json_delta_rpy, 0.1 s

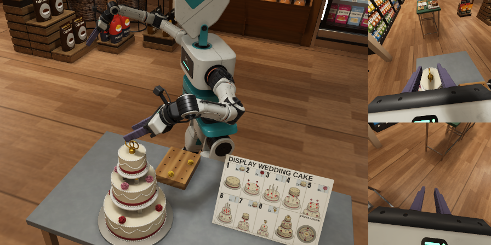R 602 -505 1155, 62 -7 -78, -12 -99 0, 30. L 516 556 1252, 61 -47 -64, -61 -80 0, 50. Base. Camera 637 1495 1979, -25 -77 -59, -96 29 4

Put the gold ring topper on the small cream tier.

{"left": {"position": {"x": -11.0, "y": -0.6, "z": 16.6}}}
